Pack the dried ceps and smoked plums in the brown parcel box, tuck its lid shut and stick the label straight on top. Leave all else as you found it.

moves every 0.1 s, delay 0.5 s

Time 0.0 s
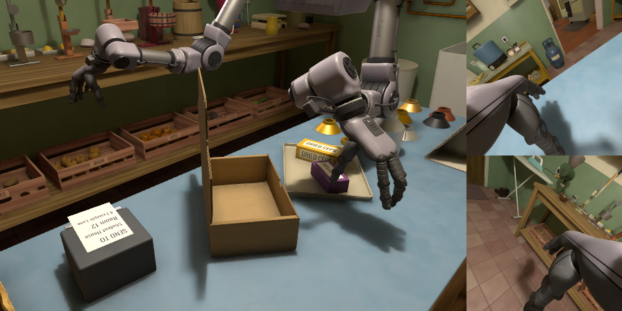C528 R386595526497600494409499541096t515488623i526605624m505606625r484606622l460602603e480566559 L561594396496600495433501574096t515512623i526395624m505394625r484394622l460398603e595576475

hold
R500497500 L500497500
R500490500e500491500 L500490500e500491500
R500482500e500482500 L500482500e500482500
R499477500e500477500 L500477499e500477500
R500477500e500478500 L500477500e500478499
R500479500e500479500 L500479500e500479500
R500485500e501481500 L500485500e501481502
R500494500
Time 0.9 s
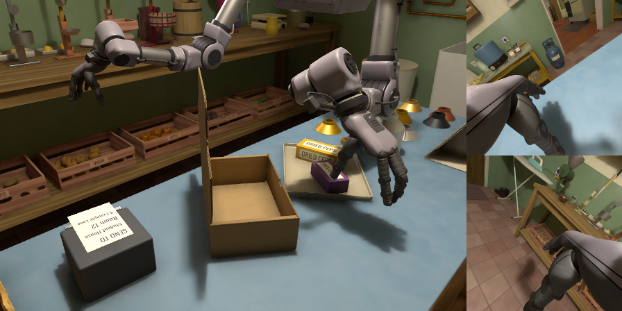C528 R386592526497600494409499541096t515488623i526605624m505606625r484606622l460602603e480564559 L561591396496600495433501574096t515512623i526395624m505394625r484394622l460398603e595575475

hold
hold
hold
hold
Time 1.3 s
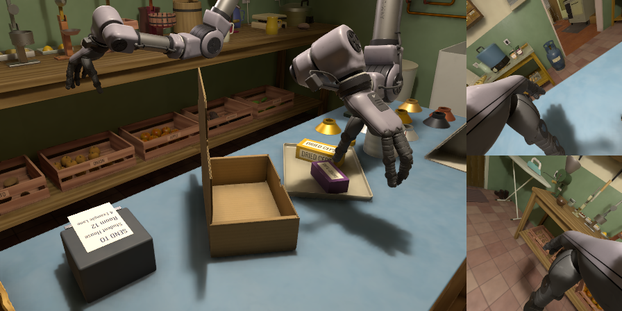C528 R386583526497600494409499541096t515488623i526605624m505606625r484606622l460602603e480555559 L561581396496600495433501574096t515512623i526395624m505394625r484394622l460398603e595566475

R501498499501492499500t500502501i500498501m500498500r500498500l500499501 L499501507498508497500t500498501i500502501m500502500r500502500l500501501
R503496498502484497500t500505501i499495501m500494500r500495500l501496502 L498502514497516495500t500495501i499505501m500506500r501506500l501504502
R504495499503477496500t500508501i499492501m500491500r501491500l501494503 L498505521496522493500t500492501i499508501m500509500r501509500l501506503
R504494498504473497500t500510501i499490500m500490500r501490500l502493503 L498505523494526492500t500490501i499510500m500510500r501510500l502507503
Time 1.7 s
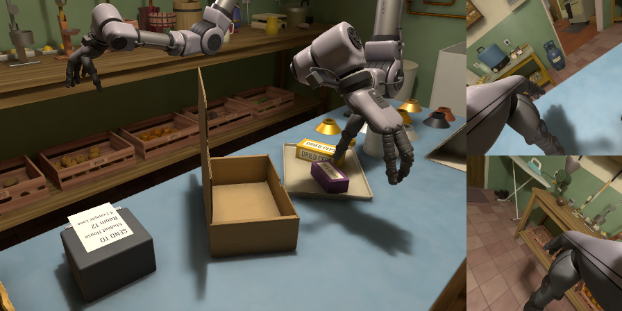C528 R386582526497600494409500541096t515488623i526605624m505606625r484606622l460602603e480552559 L561581396496600495433501574096t515512623i526395624m505394625r484394622l460398603e595563475

R505492498505471499500t500511500i499490500m500489500r501489500l501494503 L498506526493528491500t500489500i499510500m500511500r501510500l501506503
R505490497505470500500t500511500i499490500m500489500r501489500l501494502 L498506526493528491500t500495501i500501500m500501500r500505500l501505502
R505489496504469501500t500511500i499490500m500489500r501489500l501494502 L499506526494528491500t500484501i500507501m500504500r500505500l501505502
R505489496504469502500t500511500i499489500m500489500r501489500l502492502 L499505526494528491500t500499500i500502500r500501500l500502501
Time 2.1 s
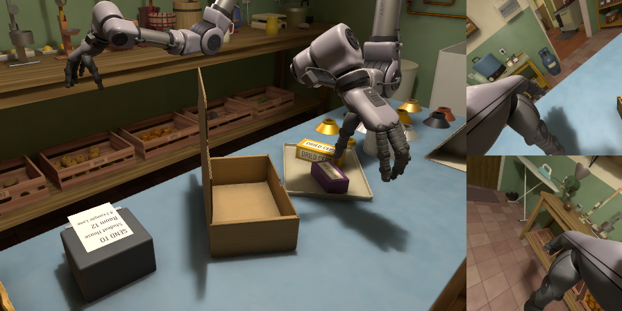C528 R387581525500600496404501526096t515491624i526601625m505603625r484603622l461599605e480553560 L561581399500600492446506584095t515509624i526399625m505398625r484398622l461401604e596564480

R506489496505470504500t500511500i499489500m500489500r501489500l502491501 L499505525494528491500t500500499m500505500r500502500l500502501
R506488496505470506500t500511500i499489500m500489500r501489500l502490501 L498506526494529491500t500502499m500502500r500501500
R507488496505471507500t500510500i499489500m500489500r501489500l502490500 L499507526494529491500t501484499i500507500m500505500
R507487495504471508500t500509500i499489500m500488500r501489500l502490500 L499507526494528492500t500499500i500501500m500501500
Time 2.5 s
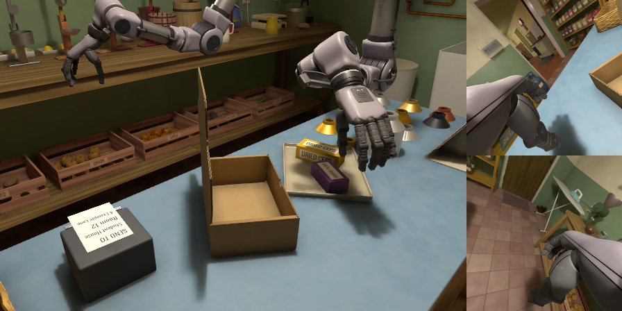C528 R389577524502600504401503483069t515505624i524589626m505589625r485589622l463591608e479553566 L560584410508598481485520597076t515498625i525407626m505406625r485408622l462408608e601566500

R507486494504471509500t500509500i499489500m500488500r501489500l502490500 L499506525494528492500t500504500
R507486495504471510500t500510500i499494500m500489500r501489500l502490500 L499506525494528492500m500498500
R508486494504472511500t500510500i499494500m500495500r500494500l502490500 L500506526494529491500
R508486494504473511500t500504500i500495500m500496500r500496500l501495500 L500506525494528491500
